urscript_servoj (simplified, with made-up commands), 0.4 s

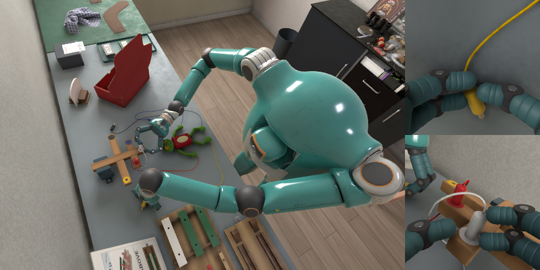R joints 0 60 -19 113 -108 -12 -138, 477 -298 86, 90 42 -6, 40 -80 44, 23, tips 0 -23 130, 12 20 129, -12 13 124. L joints 76 -10 -24 42 23 -88 -26, 548 -125 10, 13 -11 -99, -33 93 -15, 4, tips 0 12 130, 12 -5 130, -12 -11 132. Torso joints 468. Base. Camera 569 133 865, -36 -39 -84, -83 54 11
right: servoj([-0.0068, 1.0515, -0.3296, 1.9655, -1.8865, -0.2170, -2.4065])
right: rq_move(209)
right: set_thumb([0.000, -0.023, 0.130])
right: set_index([0.012, 0.020, 0.129])
right: set_middle([-0.012, 0.013, 0.124])
left: servoj([1.3192, -0.1760, -0.4126, 0.7408, 0.3983, -1.5307, -0.4514])
left: rq_move(248)
left: set_thumb([0.000, 0.012, 0.130])
left: set_index([0.012, -0.005, 0.130])
left: set_middle([-0.012, -0.011, 0.132])
set_torso([0.468])
set_base([0.000, 0.000, 0.0000])

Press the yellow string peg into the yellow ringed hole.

right: servoj([-0.0587, 1.0688, -0.2752, 2.0078, -1.8594, -0.2000, -2.4103])
right: rq_move(203)
right: set_thumb([0.000, -0.023, 0.129])
right: set_index([0.012, 0.022, 0.131])
right: set_middle([-0.012, 0.020, 0.129])
left: servoj([1.2829, -0.1528, -0.3155, 0.8038, 0.4822, -1.5522, -0.4346])
left: rq_move(255)
left: set_thumb([0.000, 0.010, 0.129])
left: set_middle([-0.012, -0.008, 0.130])
set_base([0.000, 0.000, 0.0001])
